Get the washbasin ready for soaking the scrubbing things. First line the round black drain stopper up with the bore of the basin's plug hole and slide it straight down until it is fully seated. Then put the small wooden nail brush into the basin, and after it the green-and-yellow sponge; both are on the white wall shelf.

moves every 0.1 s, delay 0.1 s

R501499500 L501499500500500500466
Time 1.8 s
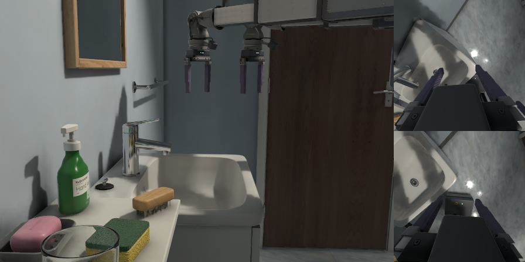C510 R547527593500600500573500569080e570465581 L500528596500600500573500569080e517465577

R503499500501499501500 L498499494501499501500
R507499500504497503500 L493499484502497502500
R512498499507494506500 L486498471503495503500
R517496499509492509500 L481498460504493504500
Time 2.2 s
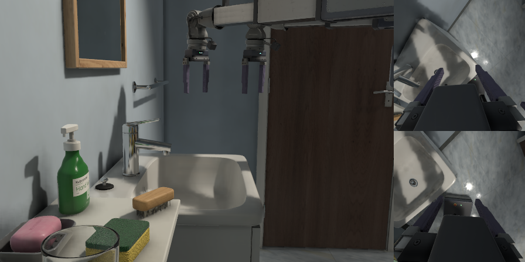C510 R550527593495600505569499572080e575465578 L496528589497600503570500572080e516465570

R519494500510491511500 L478497454505492505500
R520493500510491511500 L476497453505491506500
R519491500509491511500 L476497454504491506500
R518490500509491512500 L476497454504492506500
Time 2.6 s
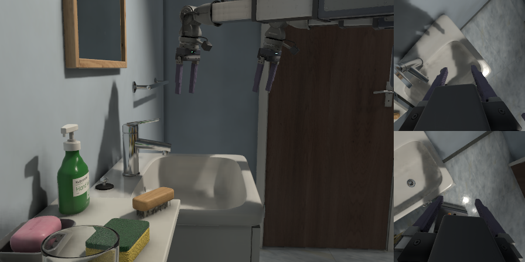C510 R558525593477596517559500581080e594465571 L486527569489599509560500580050e513465548

R516490500507492511500 L477496453504492506500
R512491499505494508500 L477495453504492506500
R507494500503497504500 L476495453504491507500
L476495454503491507500
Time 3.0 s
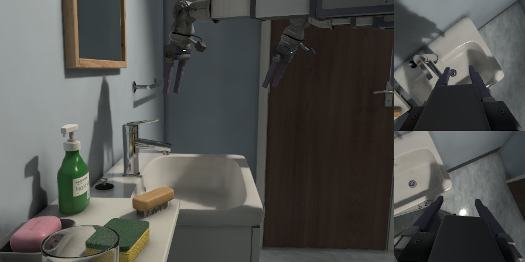C510 R563522593464591522551500586080e607465567 L476525548478597513550499587046e512465527

L476495453503492507500
R500499500500500500500 L476495453503492507500
L476494453503491507500
L476494454503491507500
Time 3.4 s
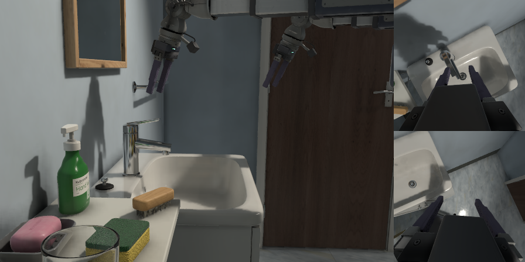C510 R563521593464591522551500586080e607465567 L466523527467593514538500593046e510465509

R501499500 L477493454502492507500
L477493453502492507500
L476492453502491507500
L476492454502491507500
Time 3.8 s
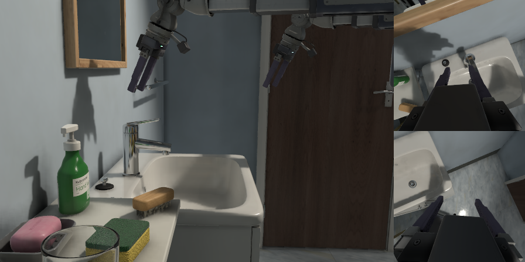C510 R563521593464591522551500586080e607465567 L456521506456589512526499597046e508465492

L480492459501493507500
L486494470501495505500
L492496483500497503500
hold
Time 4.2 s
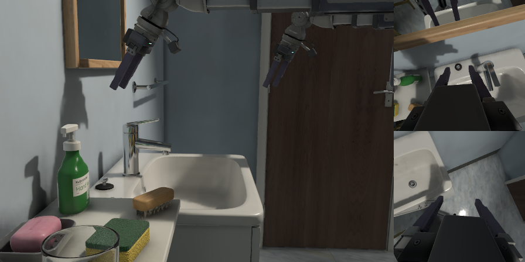C510 R563521593464591522551500586080e607465567 L449518493450586510518499598046e506465483

hold
hold
L501499500
hold
L502499500
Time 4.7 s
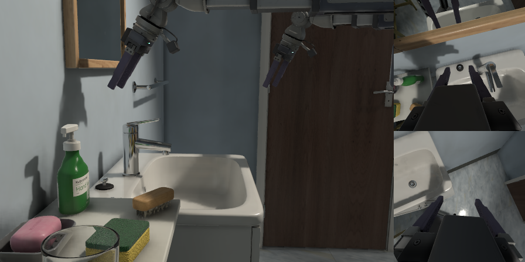C510 R563521593464591522551500586080e607465567 L449518492449585509518500598046e506465482

hold
hold
hold
R501501500 L501500501
R501504500e502506500 L501504501e500506500
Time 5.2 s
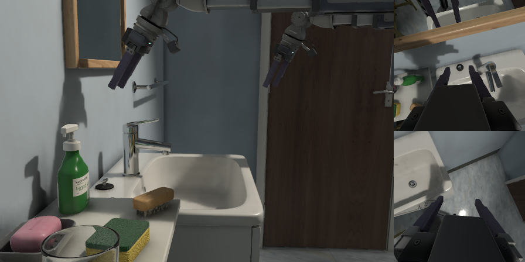C510 R563522593464591522551500586080e607465567 L449518492449585509518500598046e506465482

R501509501e502511500 L500509500e500511500
R501515501e501516500 L500514500e500516500
R501520500e500519500 L501519500e500519500
R501524500e499522501 L501523500e499522500
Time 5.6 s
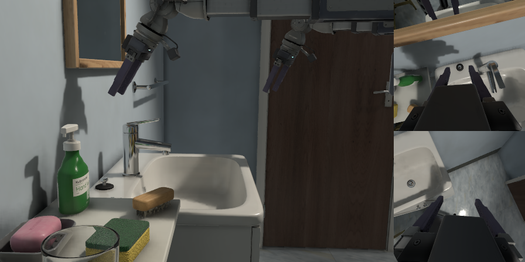C510 R563528593464591522551500586080e607471567 L449525492449585509518500598046e506471482

R501527500e497522502 L501527500e496522501
R500526500e498522502 L500526500e497522501
R500526500e499522501 L500525501e498522501
R501525500e500522500 L501524501e500522500
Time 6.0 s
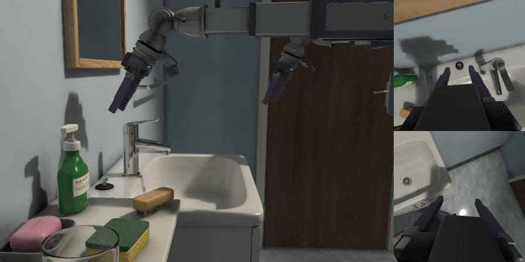C510 R563539593465591521551500586080e607481568 L449535492450586509518500598046e505481482

R501526500e500522501 L501525500e499522500
R501526501e500522501 L501525500e499522500
R501525501e500522501 L501524500e500522500
R501525500e501522500 L501524501e500522500
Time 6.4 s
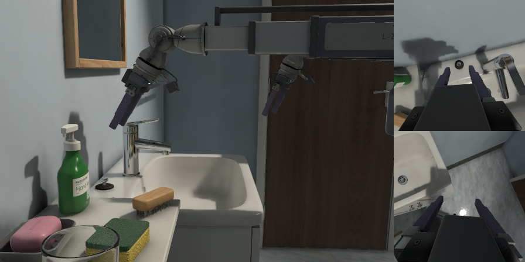C510 R563549594465591521551500586080e607491568 L449545492450586509518500598046e505491482

R501526500e499522501 L500525500e498522500
R500526500e499522501 L500525500e498522500
R500525500e500522500 L501524500e500522500
R501525500e500522500 L501525501e500522500
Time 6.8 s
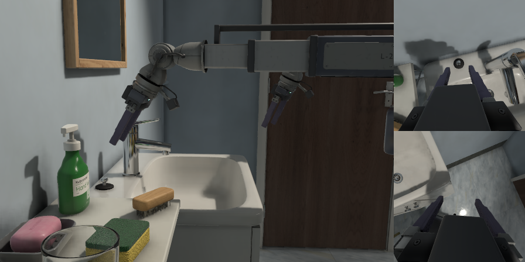C510 R563559593465591521551500586080e607501568 L449555492450586509518500598046e505501482

R501525500e500522501 L501524501e499522500
R501526501e500522501 L501525500e499522500
R501526500e500522501 L501525500e499522500
R501525500e500522500 L500524500e499522500
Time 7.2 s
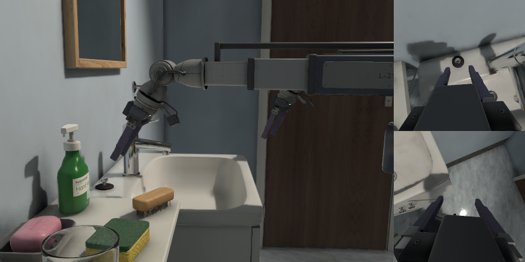C510 R563569593465591521551500586080e607511568 L449565492450586509518500598046e505511482

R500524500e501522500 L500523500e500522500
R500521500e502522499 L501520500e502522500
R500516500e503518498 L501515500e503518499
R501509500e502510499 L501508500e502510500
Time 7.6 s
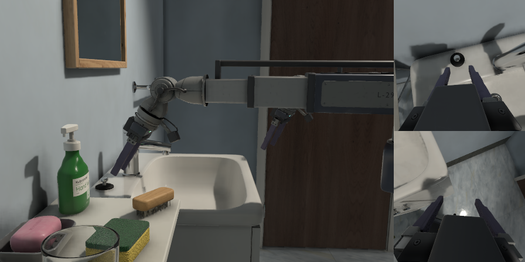C510 R563577593464591522551500586080e607519567 L449574492449586509518500598046e506519482

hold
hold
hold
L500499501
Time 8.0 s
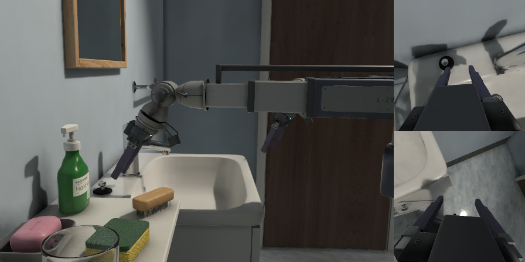C510 R563578593464591522551500586080e607521567 L449575492449585509518500598046e506521482

hold
L500499499
L498499491
L495500481
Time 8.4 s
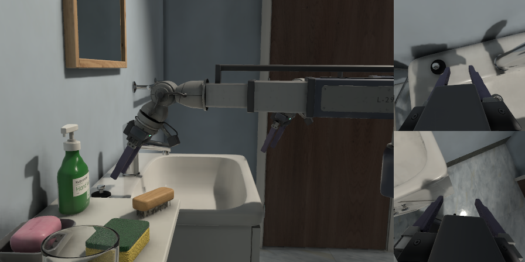C510 R563578593464591522551500586080e607521567 L449575491449585509518500598046e506521482

L490501470500500498500
L487503464499500497500
L486506475498500494500
L489509491498500490500
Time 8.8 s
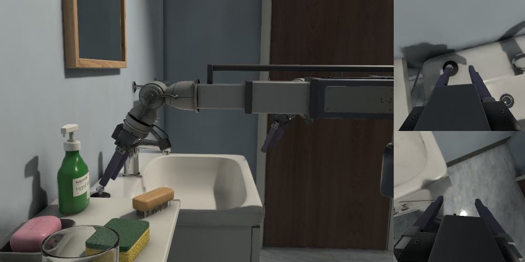C510 R564578593464591522551500586080e607521567 L444577478454588509518500598045e498521471

R500500501 L490509499498500490500
R497501500 L497502500500500500500
L497503500501500501500
hold
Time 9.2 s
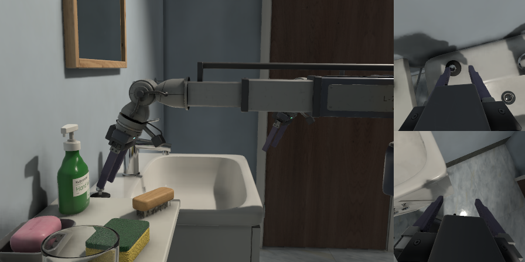C510 R564578593464591522551500586080e607521567 L444577478458590505518502598045e495521472

R498501500
hold
R498500500 L496503499
L496501500503500500500
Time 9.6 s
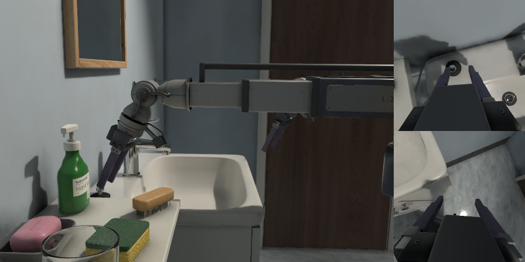C510 R564578593464591522551500586080e607521567 L444577478457590506518503598045e496521472

L496497500506501504500
R498500500 L496493500506501507500
L497489500504501508500
L499490498503501506500
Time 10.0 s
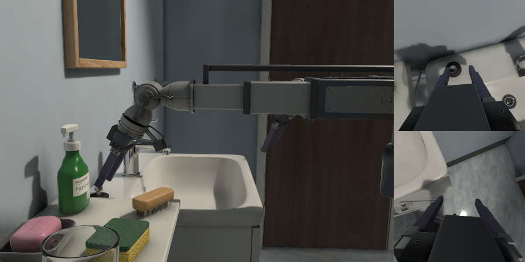C510 R563578593464591522551500586080e607521567 L443575477449585511519499598046e500521469

L497494493
L494498490
L494499490
L496499493
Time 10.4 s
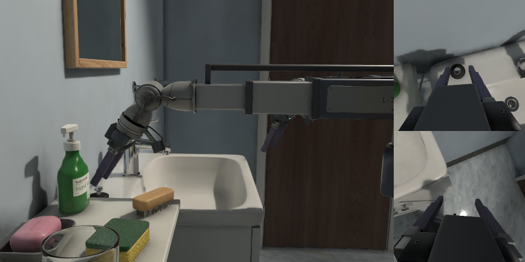C510 R563578593464591522551500586080e608521567 L441574473447584513520498598046e499521465

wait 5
L501499501
hold
hold
L500499501499500500500
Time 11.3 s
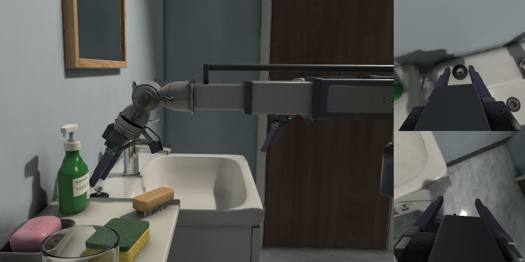C510 R563578593464591522551500586080e608521567 L440574473448584513520498598046e498521464

L500502500498499497500
L500506500496499494500
L500509500496499491500
L500510500497500489500
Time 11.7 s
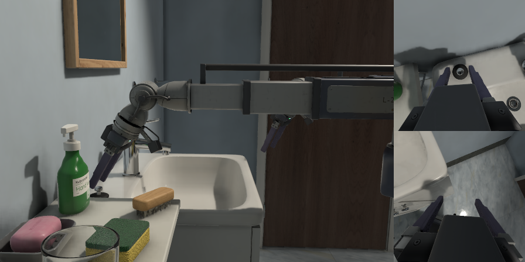C510 R563578593464591522551500586080e607521567 L440576473451587510519500598046e496521466

L501508500498500490500
L501505501498500492460
L501503501498500494460
L501501500499500496460
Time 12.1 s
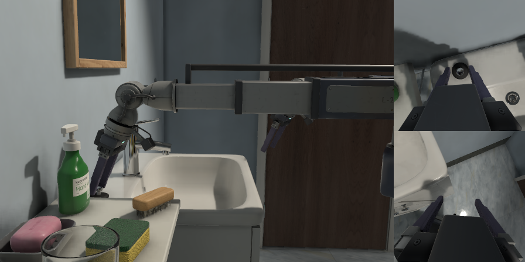C510 R563578593464591522551500586080e607521567 L440580473465593506519500598046e487521468

L501500500500500498460
L500499500500500500466
hold
hold
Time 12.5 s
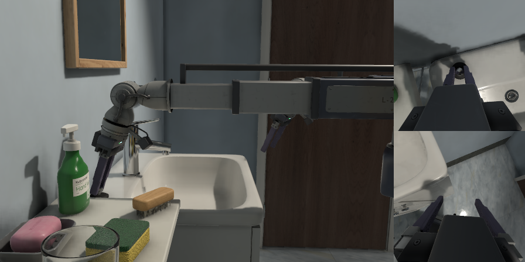C510 R563578593464591522551500586080e607521567 L440580473467594506519500598019e486521468

L501498501
hold
hold
L502496500501500504500
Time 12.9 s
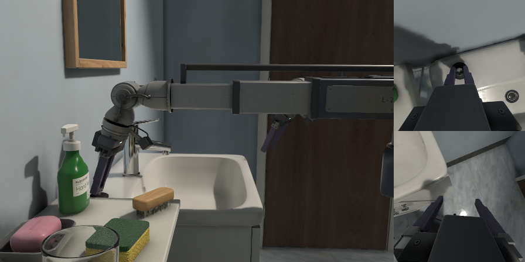C510 R563578593464591522551500586080e607521567 L440580473467594506519500598019e486521468

L506492501502499507500
L520490509502496510500
L533489518501492510500
L541491524500489507500
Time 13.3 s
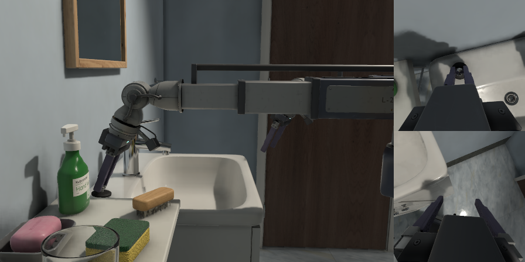C510 R563578593464591522551500586080e607521567 L446578476456590506514500599019e501521472

L544495527500488503500
L544498529500487501500
L544499531500486499500
L543501533501485497500
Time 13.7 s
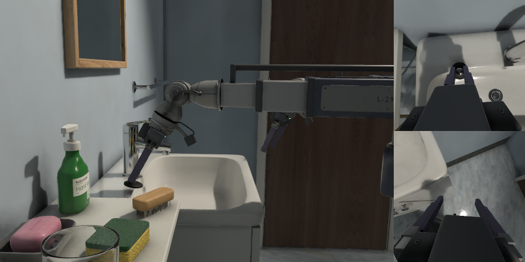C510 R563578593464591522551500586080e607521567 L464576488452588497495501600019e521521487

L541503534501485496500
L539505538502485494500
L535506542502484492500
L531506545502483492500
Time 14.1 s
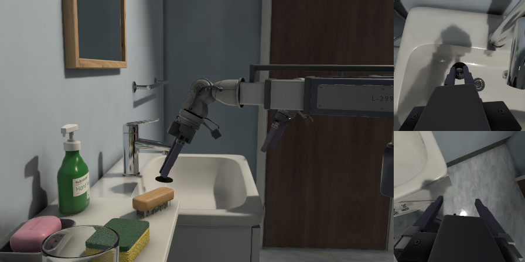C510 R563578593464591522551500586080e607521567 L481578504459591488473500596019e530521505

L527504545502484493500
L520503536503488495500
L513501525502491497500
L507500513
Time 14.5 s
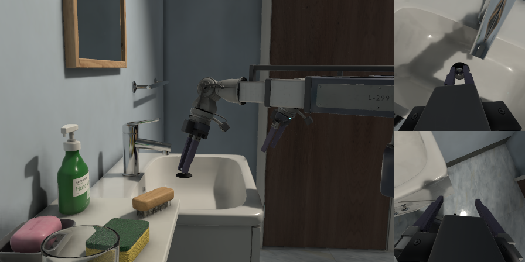C510 R563578593464591522551500586080e607521567 L491580520469594483455501589019e531521518

hold
L501499500501500500500
hold
hold
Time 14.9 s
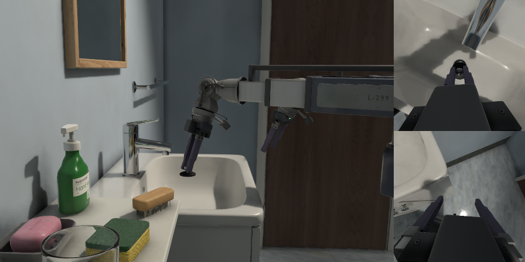C510 R563578593464591522551500586080e608521567 L492580524471594483451500587019e532521521

R500504500e500504500 L500503500e499504500
R500512500e500512500 L500511500e499512500
R501520500e499519501 L500520500e498519500
R501525500e498522501 L500525500e497522499
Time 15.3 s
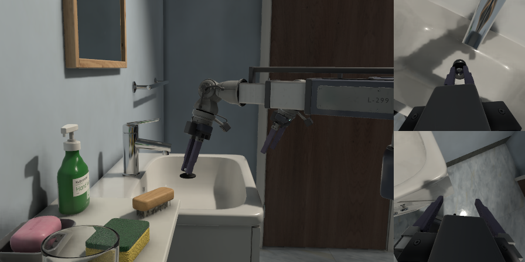C510 R563580593464591522551500586080e607523567 L492583524471594483451500587019e532523521

R500527500e497522502 L500527500e497522499
R500527500e497522502 L500526500e498522500
R501527500e498522501 L501527500e499522500
R501524500e500521500 L501524500e500521500
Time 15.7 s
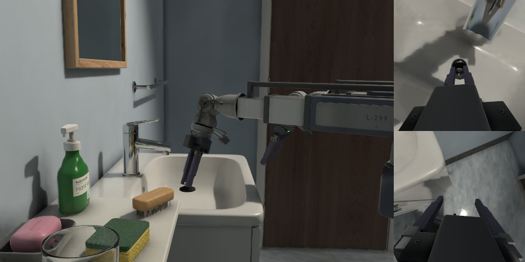C510 R563592593465591521551500586080e607536568 L492594524472595484451500587019e531536521

R500518500e503521498 L501518500e503521502
L500509500
hold
hold
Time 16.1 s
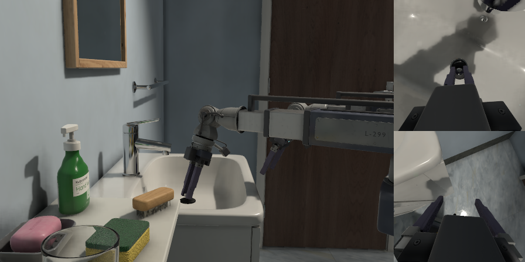C510 R563599593464591522551500586080e607542567 L492601524471594483451500587019e532542521

hold
L501499500
hold
L500499498
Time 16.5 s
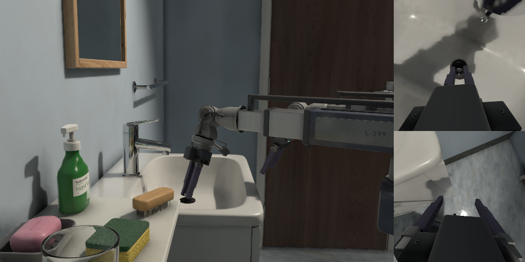C510 R563598593464591522551500586080e607541567 L492600524471594483451500587019e532541521

L499499496
L500499496
hold
hold
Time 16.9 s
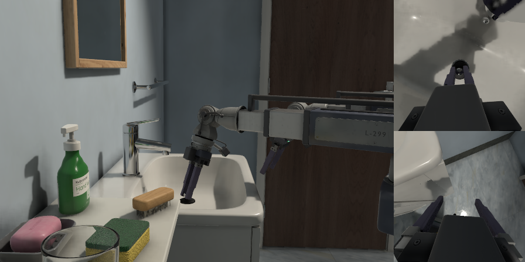C510 R563598593464591522551500586080e607541567 L492600522471594483451500587019e532541520

hold
R501502500 L500502500
R501508500e500509500 L500508500e499509501
R500517500e499516500 L500516500e499516501
R500523500e498521501 L500523501e498521500
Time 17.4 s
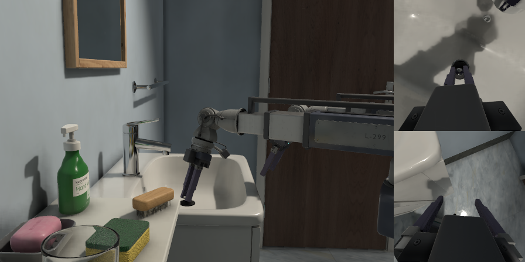C510 R563601593464591522551500586080e608543567 L492603522471594483451500587019e531543520

R500526500e497523502 L500526501e497523500
R501526500e498522501 L501525500e498522500
R501522500e500522500 L501522499e501522500
R501515500e502517499 L501515500e502517501
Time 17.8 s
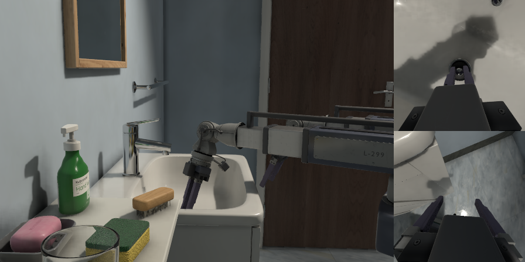C510 R563612593465591522551500586080e607555567 L492615522472595484451500587019e531555520

R500505500
hold
hold
hold
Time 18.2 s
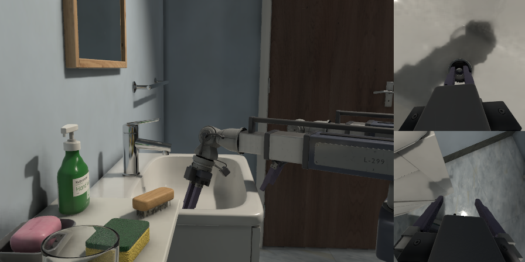C510 R564614593464591522551500586080e607557567 L492615522470594483451500587019e532557520

L501502501500500498521
hold
hold
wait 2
R500499500
